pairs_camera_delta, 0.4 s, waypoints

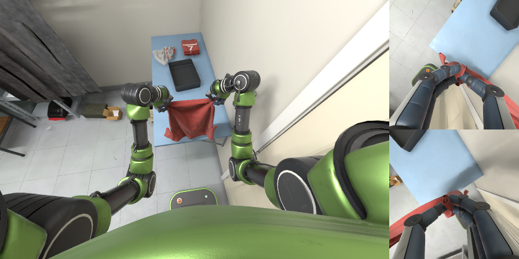R 108 -145 721, -3 22 97, 93 36 -5, 0, tips 0 -15 143, 12 -2 144, -12 -2 145. L -150 -111 705, -4 23 97, 73 -65 19, 0, tips 0 15 143, 12 3 143, -12 2 145. Base. Head -8 62. Camera 1823, 0 -47 -88

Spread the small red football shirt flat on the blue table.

R: position x=+10 y=+54 z=-6 thumb thumb_x=+0 thumb_y=+24 thumb_z=-12 index index_x=+0 index_y=-16 index_z=-9 middle middle_x=+0 middle_y=-19 middle_z=-12 | L: position x=+10 y=+54 z=-6 thumb thumb_x=+0 thumb_y=-26 thumb_z=-13 index index_x=+0 index_y=+16 index_z=-10 middle middle_x=+0 middle_y=+19 middle_z=-13 | base forward=+0 left=+0 turn_left=+0.0
